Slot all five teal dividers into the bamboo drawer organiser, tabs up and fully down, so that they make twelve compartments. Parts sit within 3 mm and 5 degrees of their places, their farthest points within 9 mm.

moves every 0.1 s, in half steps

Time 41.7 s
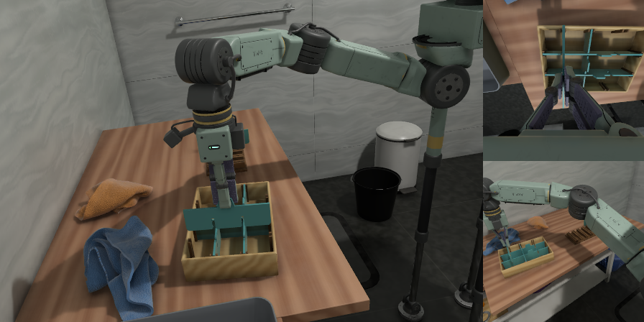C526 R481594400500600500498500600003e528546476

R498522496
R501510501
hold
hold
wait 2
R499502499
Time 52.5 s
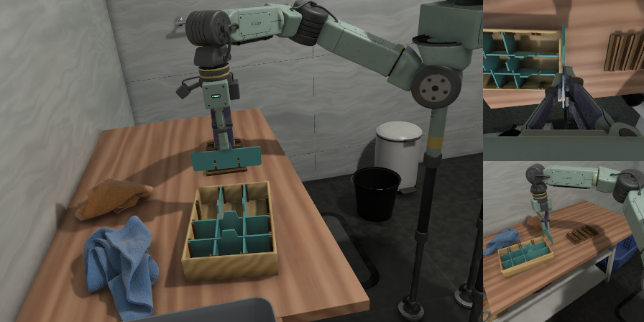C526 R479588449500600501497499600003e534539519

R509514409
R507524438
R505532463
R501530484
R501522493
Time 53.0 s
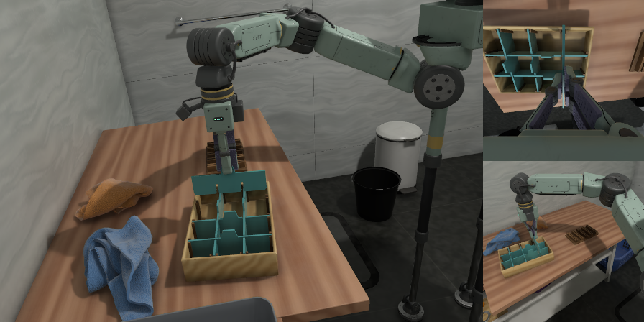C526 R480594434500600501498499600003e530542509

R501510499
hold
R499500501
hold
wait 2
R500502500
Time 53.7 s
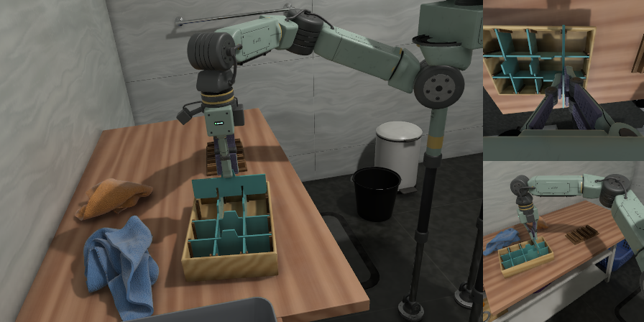C526 R480596434500600500498500600003e529542509

R501506501
R501510501
R500512500499502499500
R500512500
R500512500500500500500
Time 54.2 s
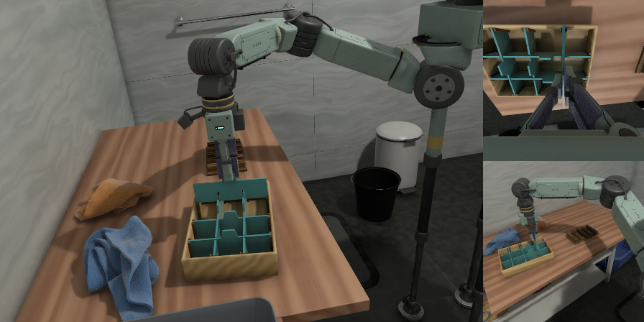C526 R480598434500600500499500600003e529544510

R500510500
R500512500
R500514500
R500516500
R500516500
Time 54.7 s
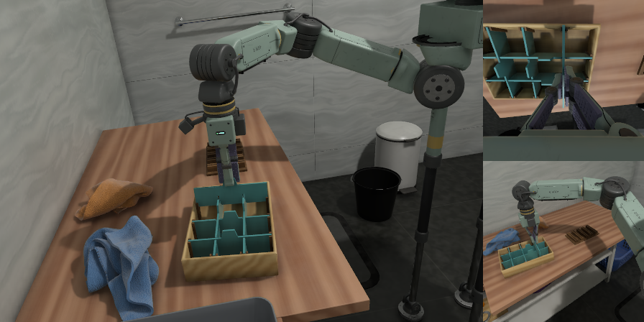C526 R480601434500600500499500600003e529545510

R500514500
R500514500
R500516500
R500516500
R500516500
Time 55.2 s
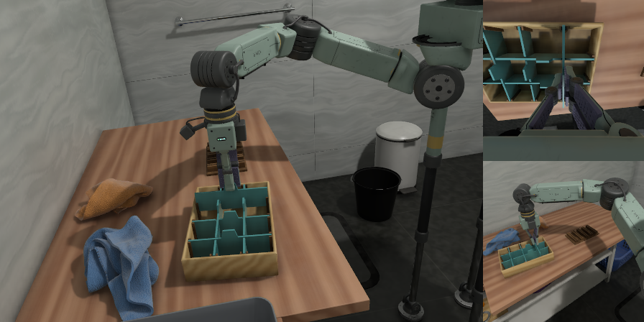C526 R480604434500600500499500600003e528546510

R500514500
R500514500
R500516500
R500516500
R500516500
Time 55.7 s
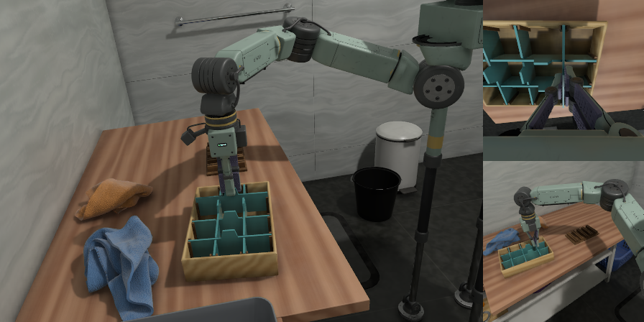C526 R480607434500600500499500600003e528547511

R500516500
R500516500
R500514500
R500510500
hold
hold
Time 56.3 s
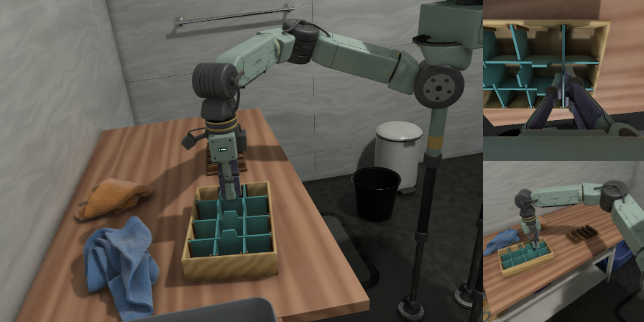C526 R480610434500600500499500600003e527548511

R500500500
hold
hold
hold
R500500500500500500510
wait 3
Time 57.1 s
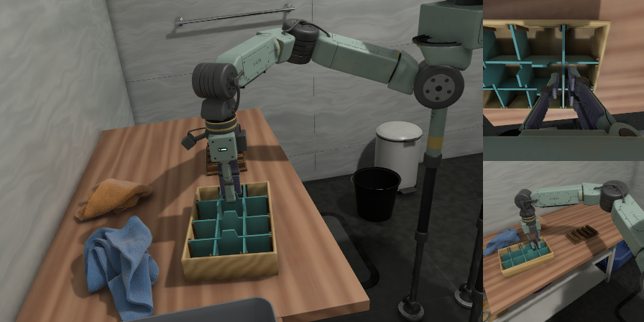C526 R480610434500600500499500600016e527548511

hold
R500490500
R500476500500500500540
R500450500500500500540
R500430500500500500540
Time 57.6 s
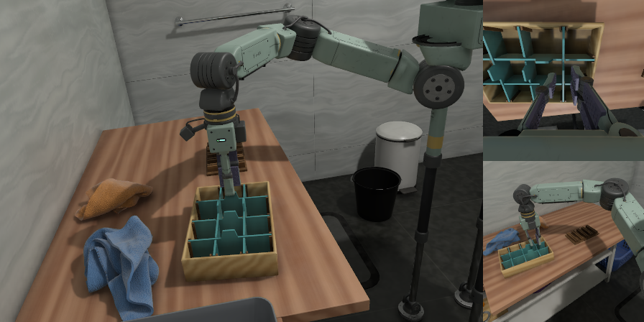C526 R480603434500600500499500600030e528546510

R500418500500500500540
R500420500500500500538
R500434500
R500446500
R500464500
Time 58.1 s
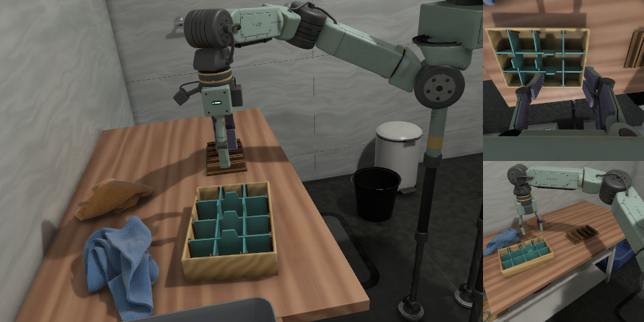C526 R480585434500600500499500600073e531538507

R500478500
R500490500
hold
hold
hold
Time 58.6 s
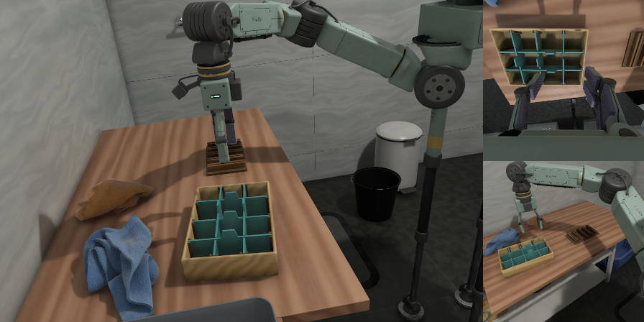C526 R480583434500600500499500600072e531537507

hold
R500500500
hold
hold
hold
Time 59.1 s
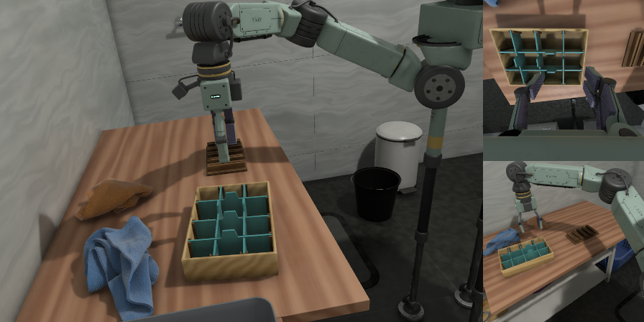C526 R480583434500600500499500600072e531537507

done
